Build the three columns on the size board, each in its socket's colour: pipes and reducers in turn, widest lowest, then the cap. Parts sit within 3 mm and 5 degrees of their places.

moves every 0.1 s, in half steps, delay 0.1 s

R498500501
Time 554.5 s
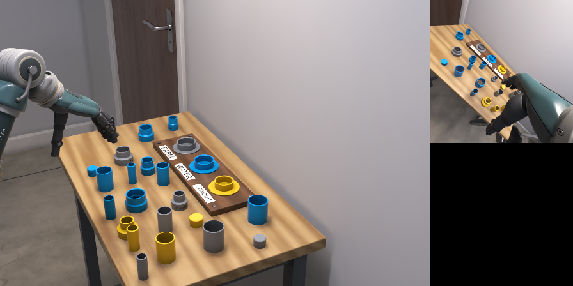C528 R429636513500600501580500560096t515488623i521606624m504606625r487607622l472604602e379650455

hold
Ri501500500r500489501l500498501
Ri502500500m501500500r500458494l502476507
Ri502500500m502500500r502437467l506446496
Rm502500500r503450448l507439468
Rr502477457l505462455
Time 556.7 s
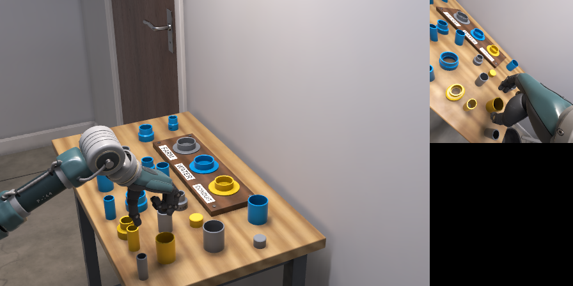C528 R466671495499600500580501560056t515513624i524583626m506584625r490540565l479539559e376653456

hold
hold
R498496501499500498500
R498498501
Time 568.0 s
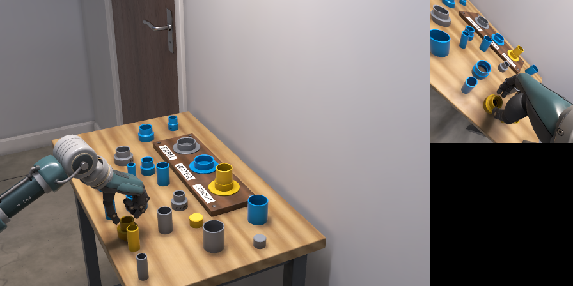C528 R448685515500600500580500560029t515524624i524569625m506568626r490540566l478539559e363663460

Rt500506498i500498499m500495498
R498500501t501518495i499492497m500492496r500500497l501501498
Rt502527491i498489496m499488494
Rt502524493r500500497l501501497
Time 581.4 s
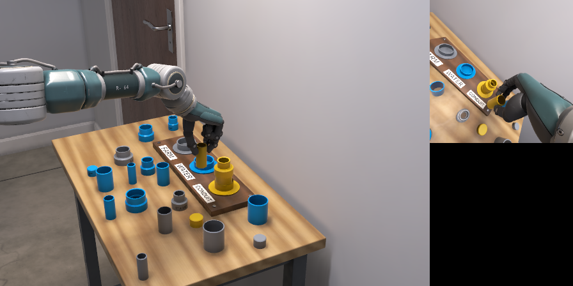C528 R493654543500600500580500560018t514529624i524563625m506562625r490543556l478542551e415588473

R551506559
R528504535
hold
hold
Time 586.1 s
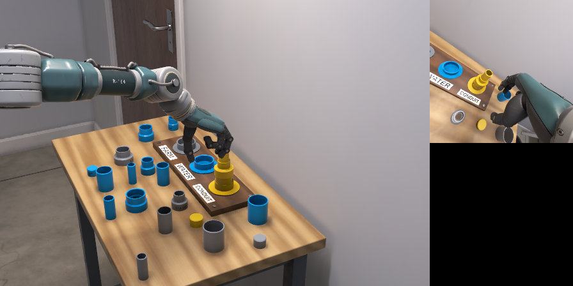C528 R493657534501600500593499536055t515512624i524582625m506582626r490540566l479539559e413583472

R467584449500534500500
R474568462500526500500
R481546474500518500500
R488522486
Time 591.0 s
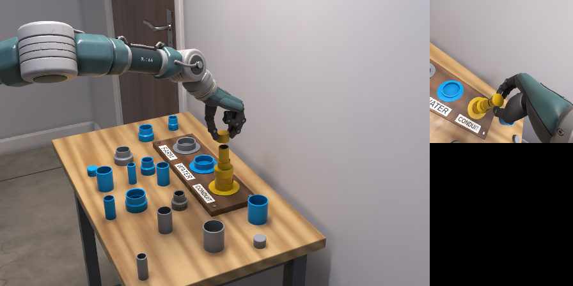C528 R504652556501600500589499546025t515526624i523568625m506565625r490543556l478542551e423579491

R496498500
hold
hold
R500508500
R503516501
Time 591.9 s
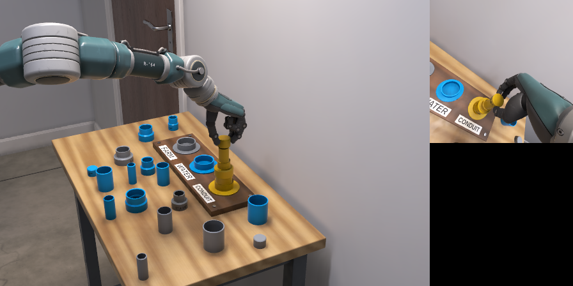C528 R505656556501600500589500546025t515526624i523568625m506565625r490543556l478542551e424580492

R497512499
R498514501
R497516502
R496516500
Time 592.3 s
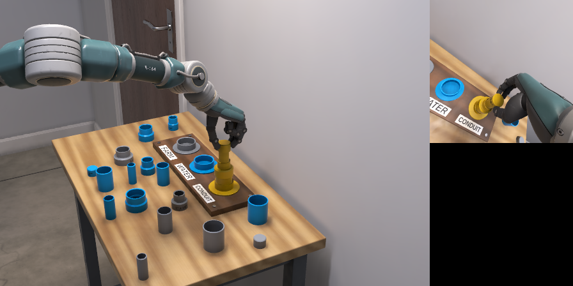C528 R505659556501600500589499546025t515526624i523568625m506565625r490543556l478542551e425581493

R496510500
R496502500500500500500
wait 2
Rt501508498i500495499m500498499
R498498501t500503500i500498500m500499500
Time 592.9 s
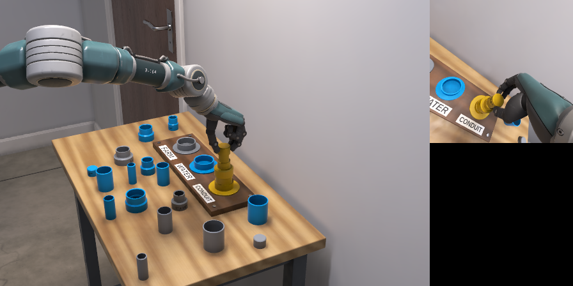C528 R505661556500600500589500546025t515526624i523568625m506565625r490543556l478542551e425582493

Rt500499500i500501500m500501500
Rt500499500i499501500m500502500
R496498500t500498500i499502500m500502500
Rt500498500i500503500m500503500
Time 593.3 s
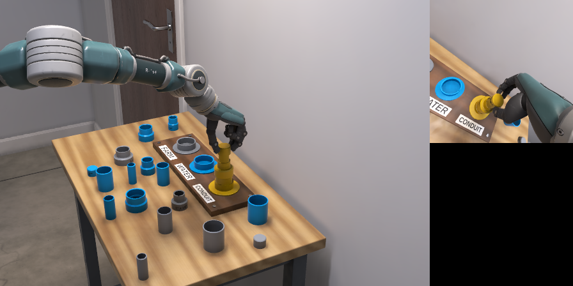C528 R505661556500600500589500546028t515525624i524569626m506566625r490543556l478542551e425582493

Rt500495500i500506500m500507500r500499501l500499501
Rt500492500i500508500m500510500r500497503l500500503
Ri500506500r500498506l500499504
Rm500505500l501498506
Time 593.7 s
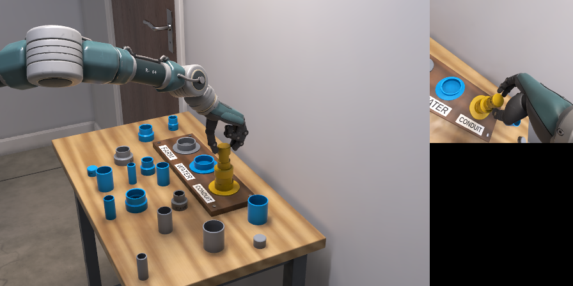C528 R505661556500600500589500546039t515520624i523575626m506573625r490541557l478542552e425582493

Rr500500503l501498503
R497496502r500500502
Rr500500502l500500502
Rr500500502
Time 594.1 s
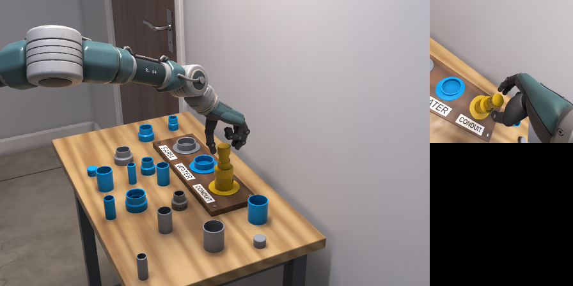C528 R505661556500600500589500546047t515516624i523578626m506578625r490540562l479540557e425582493

Rr500500502
Rr500500502
R494486494t500495500i500505500m500505500l501499501
R494464485t500489500i500511500m500511500
R491464459
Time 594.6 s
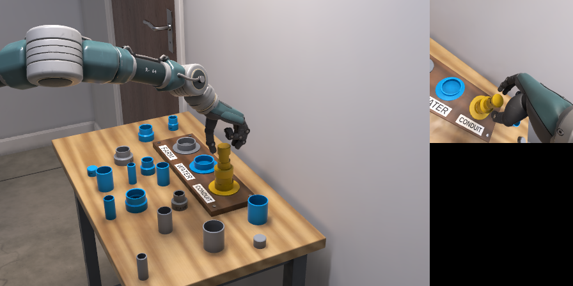C528 R505660556500600500589500546049t515515624i523579626m506579625r490540565l479540559e425581493

R485490424
R481522396
R482540389m500501500
R480546394
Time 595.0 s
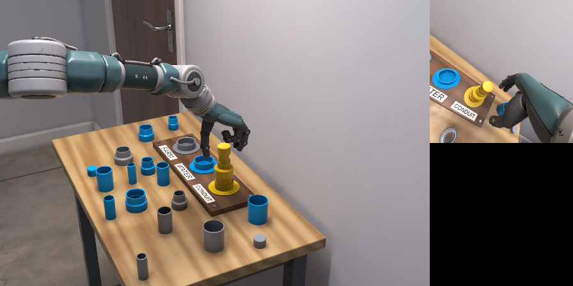C528 R503657542501600500589499546069t515505624i523589626m506589625r490540566l479539560e419585480

R481546396
R481544396
R482544398
R485540410500498500500
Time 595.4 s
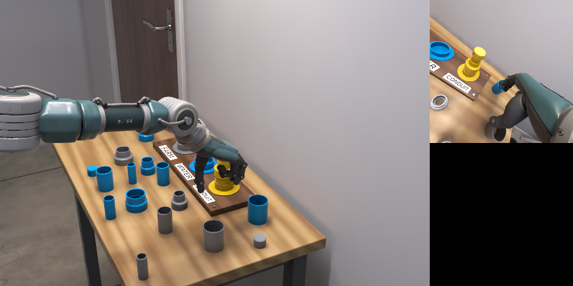C528 R500667519500600500589500546070t515505624i523589626m506589625r490540566l479539560e410602463

R485532428
R489520451
R492508477
R495500496499502498500
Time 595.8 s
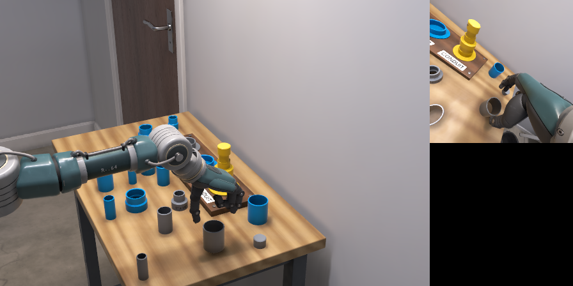C528 R498675503500600500589500546070t515505624i523589626m506589625r490540566l479539560e401625457

hold
hold
hold
R496518500t500506500i500495500m500494500
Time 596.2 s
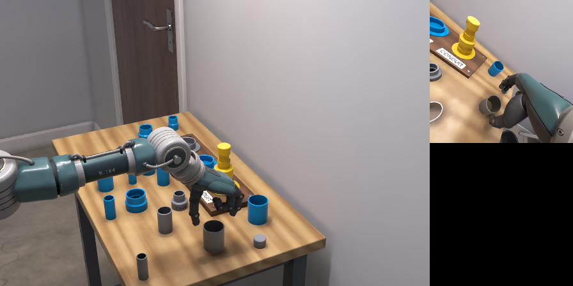C528 R498675503500600500589500546070t515505624i523589626m506589625r490540566l479539560e401626457

R496538500t500512500i500490500m500489500
R496546500t500512500i500489500m500488500
R496538500t500511500i500489500m500489500
R496522500t500503500i500498500m500498500
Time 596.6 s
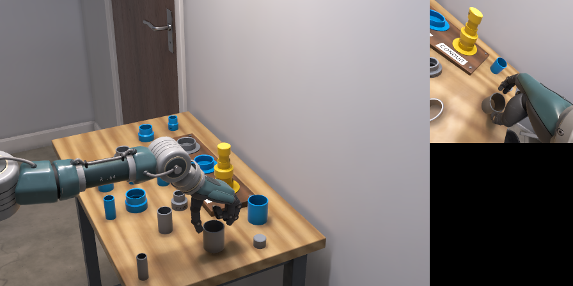C528 R497681502500600500589500546050t515514624i523580626m506579625r490540566l479539560e401626457

Rt501513498i500494499m500494498r500501498l500500498
Rt502524494i499489497m500489496r500500497l500500497
Rt502529492i499486497m499486496r500500497
Rt502526492r500500497l501500497
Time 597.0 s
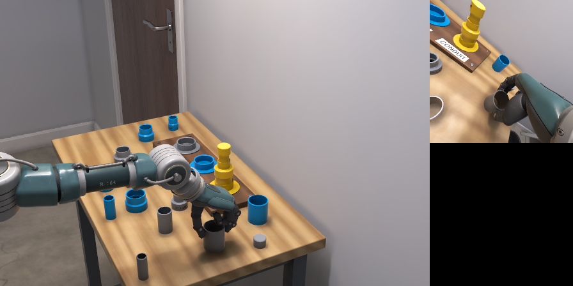C528 R497684502500600500589500546041t515520624i524575625m506576625r490540564l479539558e401627458

Rt502526493i498485497m500485496r500500497
Rt502524494i498486498r500500497l501501498
Rt502522495i499487498m500487497r500500497l500500498
Rt501520495i499490498m500489497l500500498
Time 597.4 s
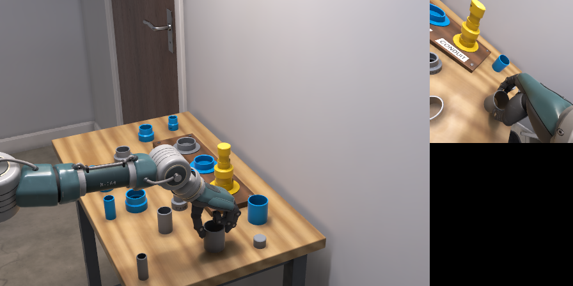C528 R497684502500600500589500546040t515520624i524575625m506575625r490540560l479539555e401627458

Rt501517497i499491499m500491498r500501497l500500498
R497494502t501513498i499493499m500493499l500501498
R495470503t501512498i499494499
R492444511m500494499r499501499l500501499
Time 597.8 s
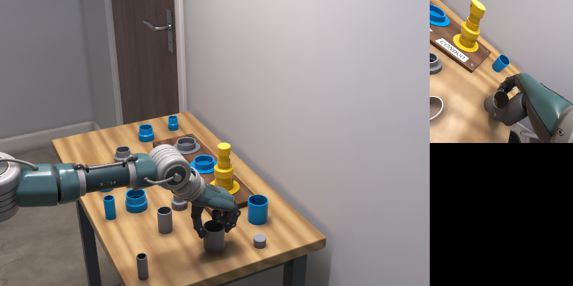C528 R497684502500600500589500546041t515519624i524575625m506575625r491541557l479540552e401627458

R477436540t501512498i499495499l500501499
R462444571m500494498r499502499
R451462593t500513498i499494499m500493498l500501499
R449476602t500514498i499493499
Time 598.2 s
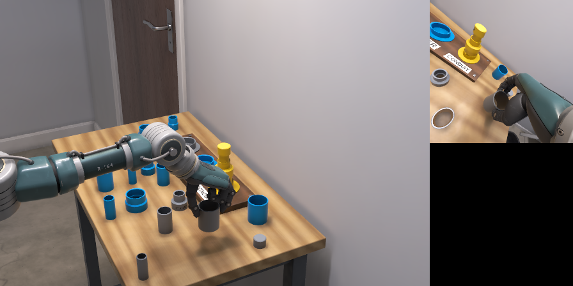C528 R494673510501600500589499546041t515519624i524575625m506575626r490542556l478541551e400626457

R450486603t501515497
R452490604
R460490605501500502500e555362545
R464492604m500492498e558364568
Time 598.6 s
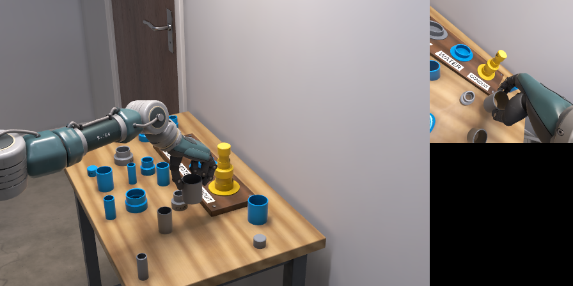C528 R484670532501600499589499546041t515519624i524575625m506575625r490543556l478542551e406613460

R472496611e560390588
R483492610e556418597
R491490612e553438603
R497490611e546456605
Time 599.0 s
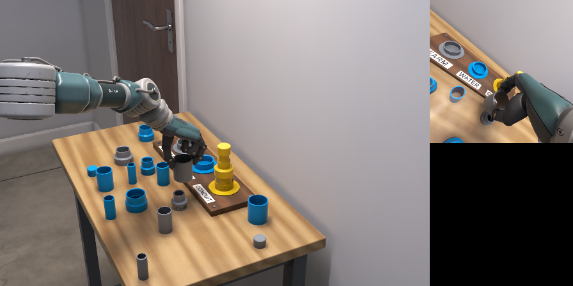C528 R479668554501600499589500546041t515519624i524575625m506575625r490543556l478542551e418588477

R503492613500500500500
R505494612
R503496613
R500498612
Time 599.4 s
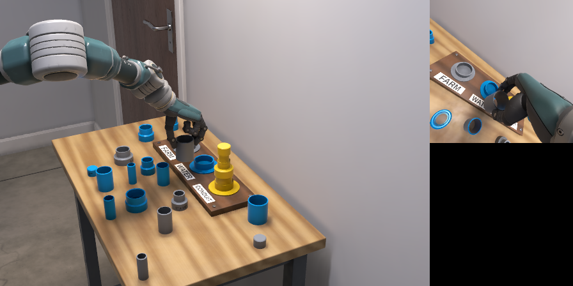C528 R480667578500600499589500546041t515519624i524575625m506575625r490543556l478542551e427580500

R497502609
R492504605
R488506586
R489506563
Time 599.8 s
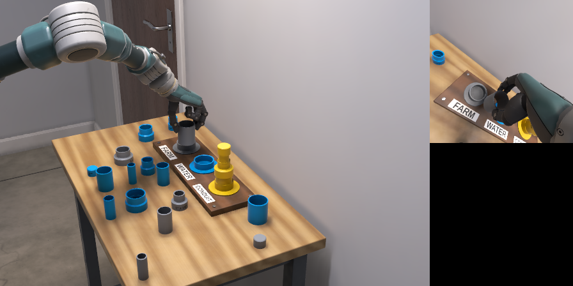C528 R480668602500600500589500546041t515519624i524575625m506575625r490543556l478542551e431579522

R493504533
hold
hold
hold
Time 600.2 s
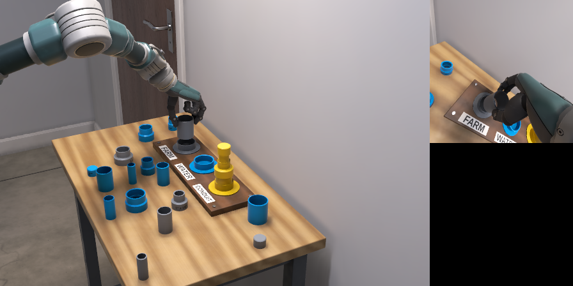C528 R478669611500600500589500546041t515519624i524575625m506575625r490543556l478542551e431580530

hold
hold
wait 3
R497498499e503510496
Re502512495
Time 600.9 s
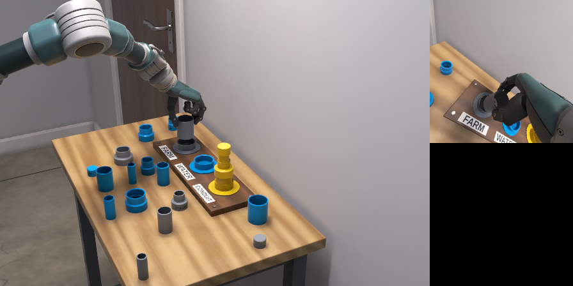C528 R478669610500600500589500546041t515519624i524575625m506575625r490543556l478542551e431580530

R497498499e500516496
Re497518495
Re496522493
R498496501e494524494
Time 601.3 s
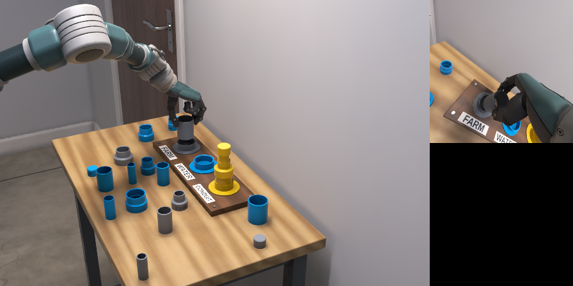C528 R478669610500600500589500546041t515519624i524575625m506575625r490543556l478542551e431582529

Re494524494
Re496524493
R497498499e497522495
Re499518498
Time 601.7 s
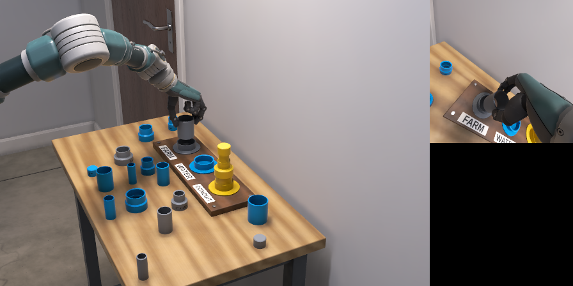C528 R479669610500600500589500546041t515519624i524575625m506575625r490543556l478542551e429587527

R497500502
Rt500515497
hold
R497500499
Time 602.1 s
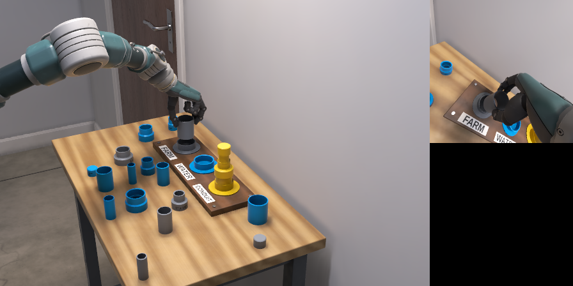C528 R478669610500600500589500546041t515519624i524575625m506575625r490543556l478542551e429588526

hold
hold
R497502504
R498506508
R498512508
